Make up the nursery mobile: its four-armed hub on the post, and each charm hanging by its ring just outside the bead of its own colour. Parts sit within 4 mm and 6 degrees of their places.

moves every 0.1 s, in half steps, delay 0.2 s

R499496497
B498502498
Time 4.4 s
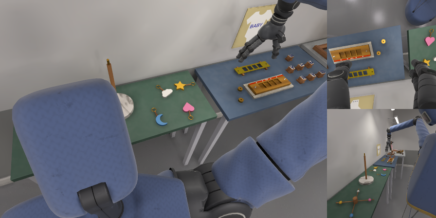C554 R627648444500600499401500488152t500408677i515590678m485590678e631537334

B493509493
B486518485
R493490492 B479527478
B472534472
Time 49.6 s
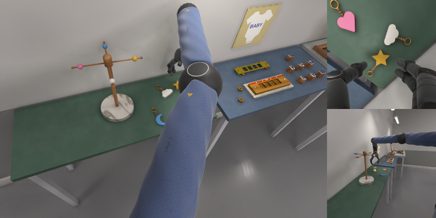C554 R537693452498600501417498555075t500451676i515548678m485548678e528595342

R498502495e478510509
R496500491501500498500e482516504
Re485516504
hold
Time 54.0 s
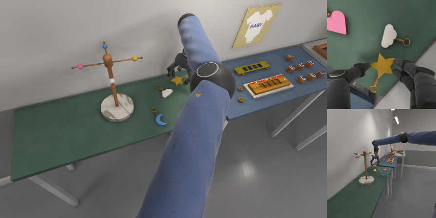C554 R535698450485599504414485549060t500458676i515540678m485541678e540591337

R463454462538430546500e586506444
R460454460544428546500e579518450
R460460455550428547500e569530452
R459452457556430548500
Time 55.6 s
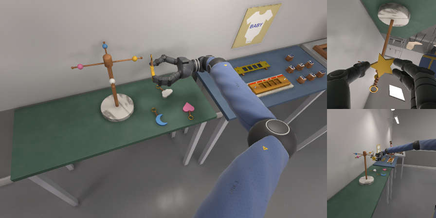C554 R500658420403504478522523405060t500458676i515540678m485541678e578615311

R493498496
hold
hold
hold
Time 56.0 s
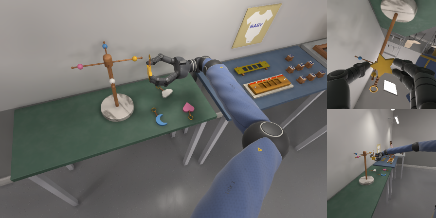C554 R497656419403499475524529407060t500458676i515540678m485541678e577619311

hold
hold
R496496503
R498496504
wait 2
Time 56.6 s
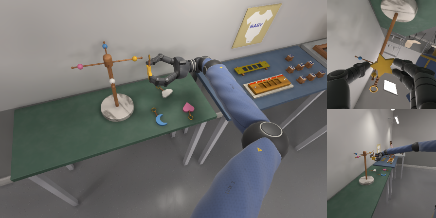C554 R497656420403499475524529407060t500458676i515540678m485541678e576619312

hold
R493498501
R486500502500496500500
R479502503500494500500
R473504504500494500500
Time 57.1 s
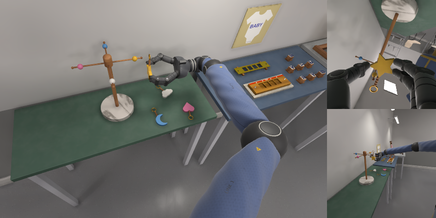C554 R497656420403499475524529407060t500458676i515540678m485541678e576619312

R470502501
R469500496500498500500
R471498490
R471498490
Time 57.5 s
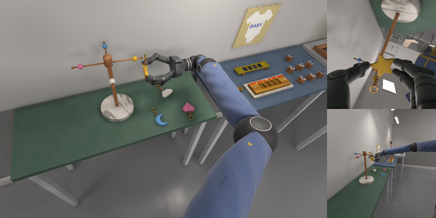C554 R492658421404499471528529408060t500458676i515540678m485541678e571619316

R477498493
R482498496
R491502496
R496508496
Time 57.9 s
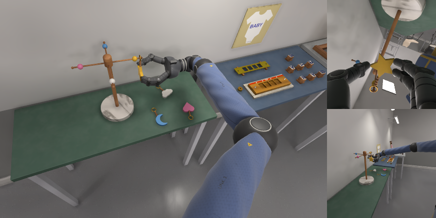C554 R486658420404499470528529408060t500458676i515540678m485541678e571620316

R497510496
R498510499
hold
hold
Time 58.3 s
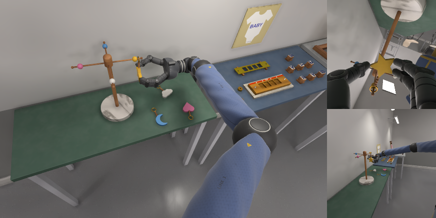C554 R485660419404499471528529408060t500458676i515540678m485541678e571621316

Rt500509499i500492499m500491499
Rt500494502i500504501m500503501
Ri500505501
hold
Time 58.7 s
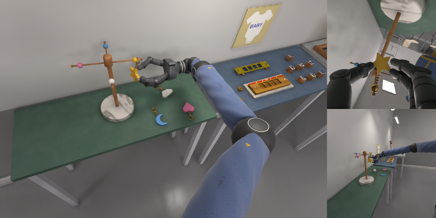C554 R485661420404499471528529408038t500470674i515531677m485531677e571621316

hold
hold
Rt500494500i500506500m500506500
Rt500487500i500514500m500514500
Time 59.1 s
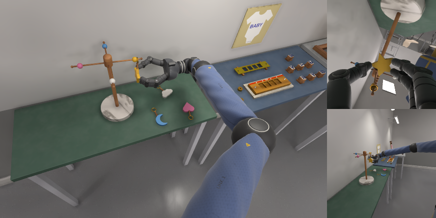C554 R485661420404499471528529408050t500463677i515536678m485535678e571621316

Rt500488500
Ri500508500
Rm500503500
hold
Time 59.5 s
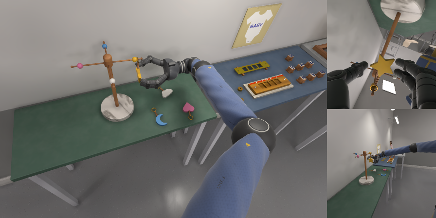C554 R485661420404499471528529408074t500451677i515547678m485547678e571621316

hold
hold
R501496498
R506496501
R518498504
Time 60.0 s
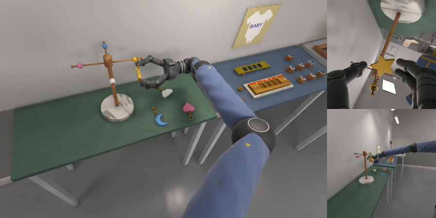C554 R485661420404499471528529408076t500450677i515549678m485549678e571621316

R536498509
R547498514
R541498512
R526498506
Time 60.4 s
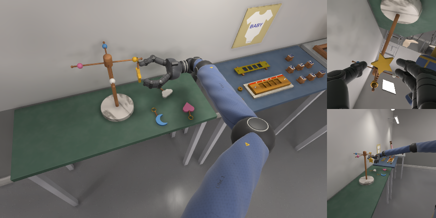C554 R490661421404499471528529408076t500450677i515549678m485549678e570621317

R513496502
hold
hold
hold
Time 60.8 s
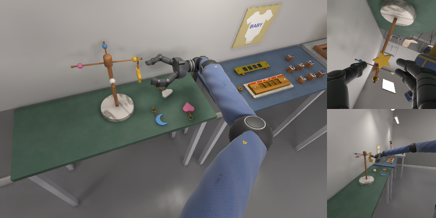C554 R497661423404499471528529408076t500450677i515549678m485549678e569621318

hold
hold
R499496497
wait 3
R506500496504504496500t500501500i500499500m500499500
R516504495512510490500t500505500i500497500m500497500
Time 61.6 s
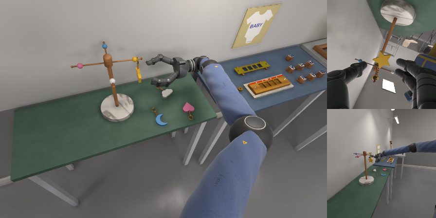C554 R497661423404499471528529408076t500450677i515549678m485549678e569621318

R518508487523518480500t500502500i500498500m500499500
R512514477530526470500t500499500i500499500
R509516469533530465500t500498500
R504520464532530462500t500499500
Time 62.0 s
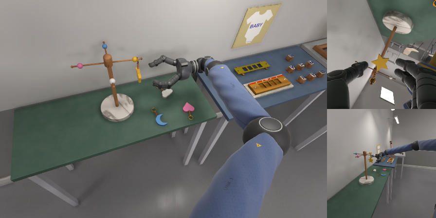C554 R500664422403512481522537410072t500453677i515547678m485547678e576615312

R503522463529528459500
R501524462527528455500
R501526462522528455500e535414439
R503526459517526453500e530440444
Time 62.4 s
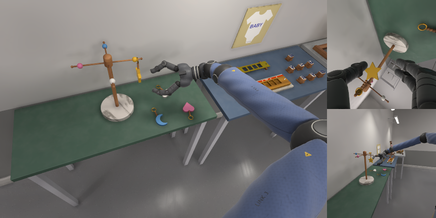C554 R502670415408540507516552416073t500451677i515547678m485547678e592592297

R504528457512524450500e519450458
R503528459506522447500e508458475
R504528460495520446500e495466497
R506526461488518447500e475460523
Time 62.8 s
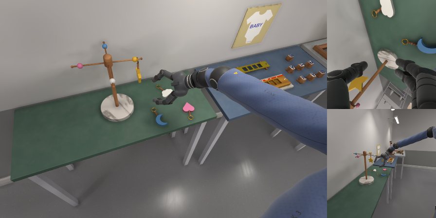C554 R503677407431566529519556419073t500451677i515547678m485547678e599577283

R506526461479518447500e450442551
R507522463474518449500
R510522467466516452500
R514526467462516454500e408470595
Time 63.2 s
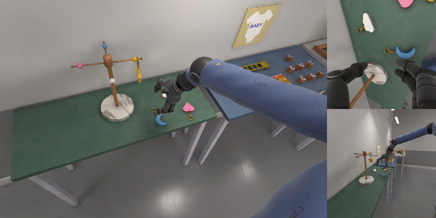C554 R507684398464589528526539411073t500451677i515547678m485548678e594568286

R513530473463518462500e414496591
R513536478468518471500
R507532486478512482500
R499528493
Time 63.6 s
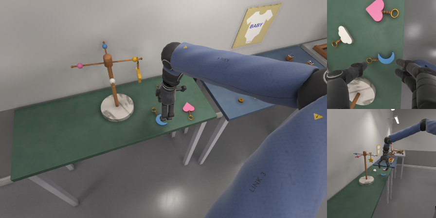C554 R512691391495600507521508403073t500451677i515547678m485548678e578560303

R496516498
R496504498
hold
hold
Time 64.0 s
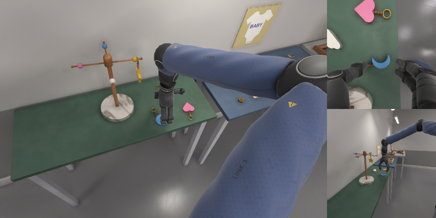C554 R513696389500600500518500402073t500451677i515547678m485548678e571561310

R496510500
R495526502500502500500
R495542502
R496550500
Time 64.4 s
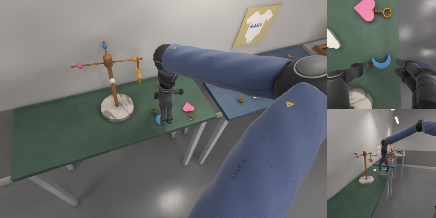C554 R512698389500600500518500402073t500451677i515547678m485548678e571562311

R496546498
R498536499e494524513
R498522499
R496510498
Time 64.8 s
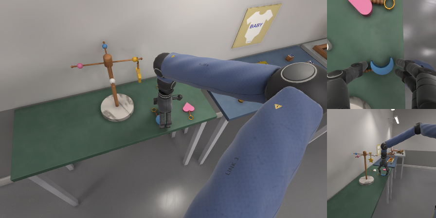C554 R512709390500600500517500402073t500451677i515547678m485548678e570569314

R496508498i500501500
Ri500501501
hold
Rm500500501
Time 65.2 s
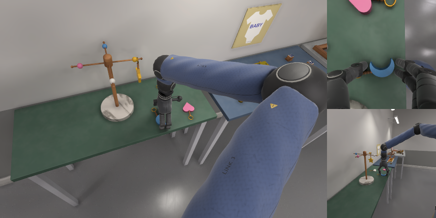C554 R512710390500600499518499402073t500451677i515547677m485547677e569570315

Ri500501501
hold
R497506496t500504501i500496501m500496501
R497504496t500512500i500489500m500488500
R497504496t500501500i500499500m500499500
R499504497t500505499i500495500m500495500
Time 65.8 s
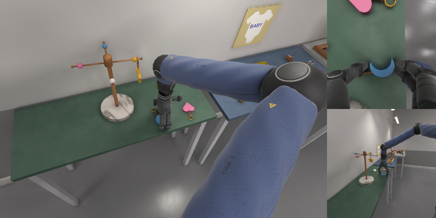C554 R512710390500600499518499402073t500452677i515547678m485547678e569569315

Rt500510498i500491499m500492499
Rt500513498i500489499m500489499
hold
Rt500511498i500488499m500489499
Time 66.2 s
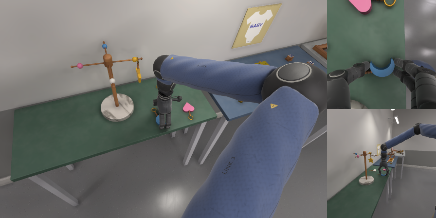C554 R512710390500600499517499402061t500459676i515542678m485542678e569570315

hold
R498502499
R498494499
R496480498504500502500
R486446493513500509500
R472418484524500519500e570472427
R462424474533498528500e587482407
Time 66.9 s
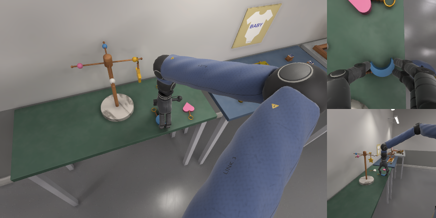C554 R512709390500600500517500402058t500460676i515541678m485540678e570569314

R452442471538498532500e595514400
R445458471542498537500e601548392
R441464471546496538500
R440466468548496538500
